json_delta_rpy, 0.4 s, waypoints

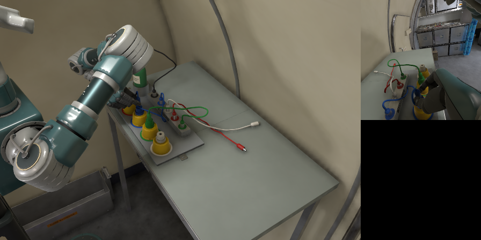R 439 36 104, 65 -31 -69, -41 -91 2, 1, tips 16 36 124, 16 59 126, 6 45 63, -10 43 56, -22 37 54. Base. Camera -13 -707 794, 49 56 -67, 75 -66 0

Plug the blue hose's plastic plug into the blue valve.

{"arm": {"position": {"x": 0.3, "y": 0.5, "z": 1.6}, "grip": 0.00, "thumb": {"thumb_x": 1.0, "thumb_y": 14.3, "thumb_z": -4.9}, "index": {"index_x": 2.7, "index_y": -15.7, "index_z": -6.1}, "ring": {"ring_x": -0.1, "ring_y": 0.1, "ring_z": -0.3}, "little": {"little_x": 0.4, "little_y": 0.0, "little_z": 0.2}}}
